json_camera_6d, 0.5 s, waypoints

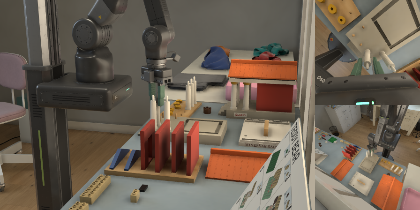R -3 -13 1554, 1 96 27, 68 19 -71, 31. Base. Camera 521, -1 -96 -27
{"arm": {"position": [-0.003, -0.013, 1.554], "rotation": [0.733, -0.191, 0.652, 0.680, 0.190, -0.708], "gripper": 0.031}, "base": [0.000, 0.000, 0.000]}

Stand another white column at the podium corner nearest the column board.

{"arm": {"position": [0.001, -0.089, 1.541], "rotation": [0.736, -0.192, 0.649, 0.677, 0.189, -0.712], "gripper": 0.031}, "base": [0.000, 0.000, 0.000]}
